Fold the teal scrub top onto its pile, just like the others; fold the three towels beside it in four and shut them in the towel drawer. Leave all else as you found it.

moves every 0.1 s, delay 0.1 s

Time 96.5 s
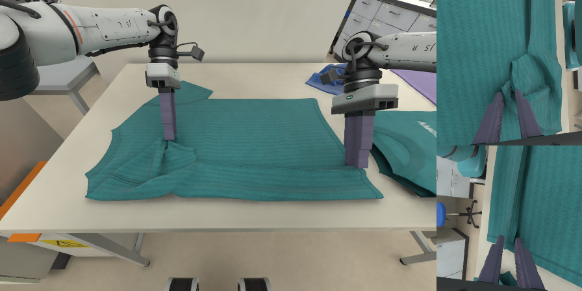C548 R581585308501573432500568573020e604517286 L466584331501584446501446416022e431519301 E500549

R500501515508500500500 L499501514505500500500
R500501514509500500500 L499500514506500500500
R500501512509500500500 L499501511506500500500
R499500509508500500500 L498499508506500500500
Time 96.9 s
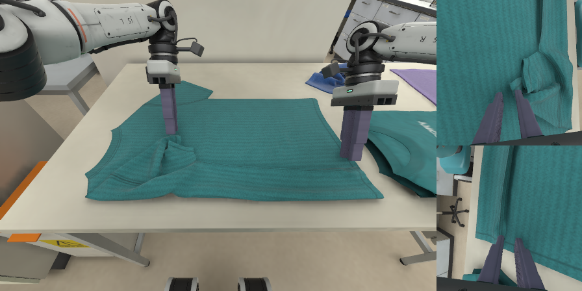C548 R581586315501581442500558581020e604515285 L466585337501588453501453412022e433519301 E500549

R500496507509500500500 L498495505506500500500
R500490506510500500500e509487487 L496489503507500500500
R500485504510500501500e509485485 L494484502508500500500
R500484504509500500500 L494482502507500500500e487478490
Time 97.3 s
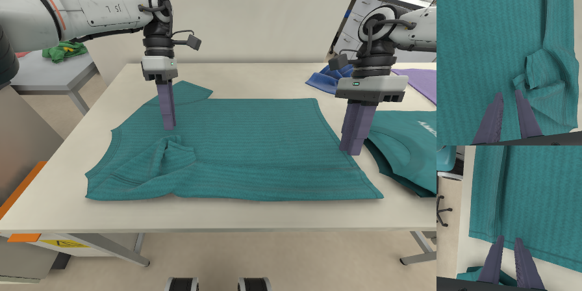C548 R581582318501589455500545589020e608510279 L464580339501593464501464407022e427512299 E500549

R500486503507500500500 L495484502505500500500
R500490502505500500500 L496489501504500500500
L498495500
R500499500
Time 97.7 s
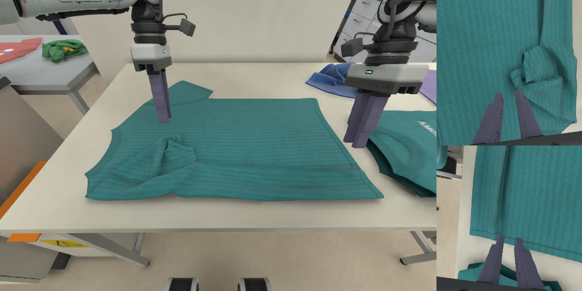C548 R581577319501593462500538593020e610507276 L462575340501595469501469405022e424507296 E500549

R500500500500500500500
hold
hold
R500500498501500500520 L499500497500500500518
